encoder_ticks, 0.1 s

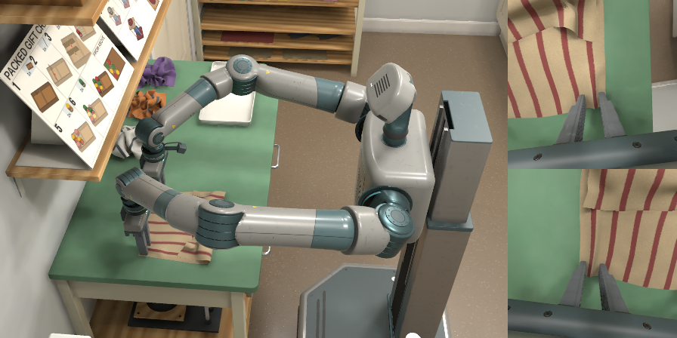R joints 102 10 -110 64 -71 80 -130, 734 -52 813, 0 0 -100, 1 100 0, 23. L joints 109 19 -122 70 116 -73 41, 737 159 813, 1 1 -100, 1 100 1, 24. Torso joints 527. Base. Camera 289 1256 2195, 8 -72 -69, -100 -10 -2
3212,2167,800,2776,1235,2956,572,23,3285,2264,655,2842,3368,1217,2518,24,527,0,0,2048

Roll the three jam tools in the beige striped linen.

3209,2161,801,2772,1235,2954,573,22,3279,2257,657,2832,3373,1212,2516,21,526,0,0,2048
